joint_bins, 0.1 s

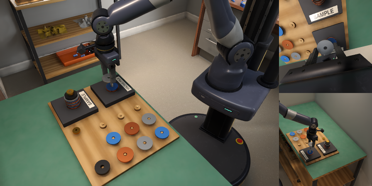R joints 40 40 73 0 68 -26, 451 -325 124, 0 1 -100, -24 -97 -1, 54. Torso joints 452. Base. Camera 885 209 656, -56 -48 -68, -66 75 1

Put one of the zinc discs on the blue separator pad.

131 127 129 128 127 125 94 128 128 128 128
